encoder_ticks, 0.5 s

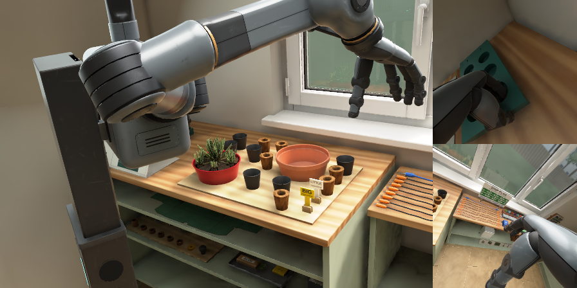R joints 87 146 -72 136 113 -60 12, 381 -448 1256, 0 0 -100, 100 0 0, 96, tips 17 -13 122, 29 106 123, 6 107 125, -18 107 121. L joints 36 74 -76 51 79 -58 112, 417 739 829, 8 -17 -98, 44 -88 19, 20, tips 17 -27 123, 25 -64 124, 6 -64 125, -13 -40 61. Torso joints 738. Base. Camera -190 -998 1520, 37 84 -39, 89 -44 -10
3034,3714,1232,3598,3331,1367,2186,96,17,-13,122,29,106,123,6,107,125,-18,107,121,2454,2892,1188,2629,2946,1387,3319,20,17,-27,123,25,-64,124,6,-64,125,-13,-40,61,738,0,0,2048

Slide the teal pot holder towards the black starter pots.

3034,3715,1231,3598,3331,1367,2185,96,17,-13,122,29,106,124,6,107,125,-18,107,121,2487,2883,1192,2696,2906,1339,3397,5,20,-56,112,24,-47,119,6,-47,117,-13,-41,58,738,0,0,2048
